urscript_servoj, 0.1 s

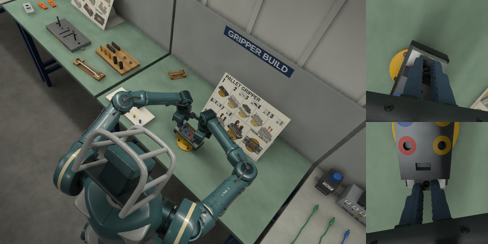R joints 89 24 -93 79 90 -87 -29, 530 -105 107, 0 0 -100, 99 -12 0, 13. L joints 100 3 -117 55 -66 75 129, 573 31 106, 0 0 -100, 99 -12 0, 13. Torso joints 460. Base. Camera -185 -212 1253, 55 17 -82, 44 -89 11
servoj([1.5592, 0.4258, -1.6193, 1.3792, 1.5725, -1.5134, -0.5013]) # right
rq_move(226) # right
servoj([1.7508, 0.0529, -2.0429, 0.9542, -1.1435, 1.3166, 2.2547]) # left
rq_move(224) # left
set_torso([0.460])
set_base([0.000, 0.000, 0.0000])

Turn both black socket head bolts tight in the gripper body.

servoj([1.5571, 0.4177, -1.6119, 1.3597, 1.5716, -1.5205, -0.9401]) # right
servoj([1.7717, 0.0541, -2.0774, 0.9772, -1.1094, 1.2953, 2.6768]) # left
set_base([0.000, 0.000, -0.0001])
